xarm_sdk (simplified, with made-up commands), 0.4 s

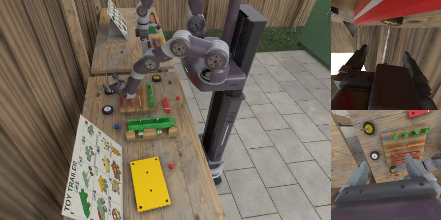R 347 -226 1062, 0 0 -100, 0 100 0, 94. L 565 -158 863, 48 -83 -29, 86 50 0, 94. Base. Camera 416 982 1693, -13 -71 -69, -99 15 3
right.set_servo_cartesian([347.2, -226.1, 1062.0, 179.9, -0.1, -180.0])
right.set_gripper_position(850)
left.set_servo_cartesian([565.0, -158.5, 862.7, 179.5, 73.3, 119.6])
left.set_gripper_position(850)
base.move(0.0, 0.0, 0.0)

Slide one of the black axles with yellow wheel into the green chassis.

right.set_servo_cartesian([347.1, -226.0, 1062.0, 180.0, -0.1, -180.0])
left.set_servo_cartesian([579.5, -180.5, 853.8, 179.5, 73.3, 119.6])
base.move(0.0, 0.1, 0.0)
